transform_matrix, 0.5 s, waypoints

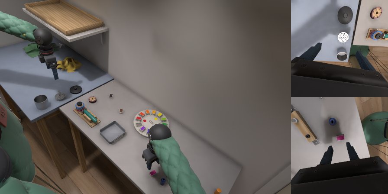R 569 -224 65, 1 -3 -100, -100 5 -1, 43. L 397 501 184, 0 0 -100, 0 -100 0, 110. Camera 209 -487 853, 51 54 -67, 78 -61 10
right matrix: -0.049 -0.999 0.005 0.569 -0.998 0.049 -0.031 -0.224 0.031 -0.007 -0.999 0.065; gripper: 0.043
left matrix: 1.000 0.001 -0.001 0.397 0.001 -1.000 0.000 0.501 -0.001 0.000 -1.000 0.184; gripper: 0.110

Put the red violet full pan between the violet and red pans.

right matrix: -0.071 -0.997 0.002 0.563 -0.997 0.071 -0.003 -0.238 0.003 -0.002 -1.000 0.038
left matrix: 1.000 0.000 -0.002 0.398 0.000 -1.000 -0.001 0.502 -0.002 0.001 -1.000 0.183
